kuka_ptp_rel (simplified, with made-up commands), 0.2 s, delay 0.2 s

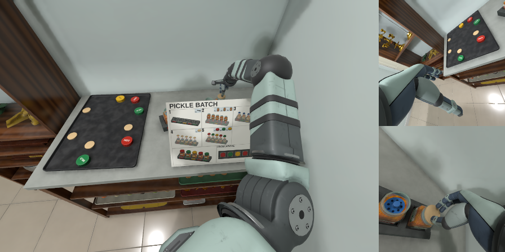R joints 129 44 -11 62 13 -17 -15, 538 -634 134, 0 0 -100, 74 -67 0, 19, tips 13 24 105, 20 55 105, 5 55 105, -8 34 55. L joints 170 54 55 137 73 -17 -11, 379 228 322, 0 0 -100, -100 0 0, 81, tips 13 10 103, 18 -89 104, 3 -89 105, -11 -90 102. Torso joints 709. Base. Head -39 49. Camera 114 -50 639, 51 -41 -75, -63 -78 0

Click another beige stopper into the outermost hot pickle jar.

R: PTP_REL {A1 1.12, A2 -1.88, A3 0.42, A4 2.21, A5 1.63, A6 0.79, A7 1.41}
R: GRIP(25.5)
R: SET_thumb({thumb_x 0.2, thumb_y -4.4, thumb_z 0.2})
R: SET_index({index_x 0.1, index_y 4.6, index_z 0.0})
R: SET_middle({middle_x 0.3, middle_y 4.3, middle_z -0.4})
L: PTP_REL {A1 0.00, A2 0.10, A3 -0.05, A4 -0.01, A5 0.03, A6 0.03, A7 -0.09}
